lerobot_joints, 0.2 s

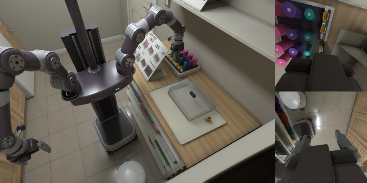R joints 43 11 27 101 0 41 -43, 322 -432 143, 0 0 -100, 0 -100 0, 94. L joints 93 30 25 75 11 52 -106, 71 645 117, 16 -2 -99, -10 -100 0, 16. Torso joints 726. Base. Camera 705 -101 840, -53 31 -79, 51 86 0
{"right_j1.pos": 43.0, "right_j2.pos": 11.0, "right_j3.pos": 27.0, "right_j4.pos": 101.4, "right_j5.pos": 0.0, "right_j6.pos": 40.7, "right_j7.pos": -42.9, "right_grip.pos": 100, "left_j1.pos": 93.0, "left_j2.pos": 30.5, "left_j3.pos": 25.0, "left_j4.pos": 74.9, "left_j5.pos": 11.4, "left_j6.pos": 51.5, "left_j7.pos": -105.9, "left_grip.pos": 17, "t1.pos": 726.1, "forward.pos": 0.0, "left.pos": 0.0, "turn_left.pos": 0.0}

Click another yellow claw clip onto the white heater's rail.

{"right_j1.pos": 43.0, "right_j2.pos": 11.0, "right_j3.pos": 27.0, "right_j4.pos": 101.4, "right_j5.pos": 0.0, "right_j6.pos": 40.7, "right_j7.pos": -42.9, "right_grip.pos": 100, "left_j1.pos": 92.9, "left_j2.pos": 31.4, "left_j3.pos": 25.5, "left_j4.pos": 74.6, "left_j5.pos": 11.6, "left_j6.pos": 50.5, "left_j7.pos": -106.2, "left_grip.pos": 0, "t1.pos": 726.1, "forward.pos": 0.0, "left.pos": 0.0, "turn_left.pos": 0.0}
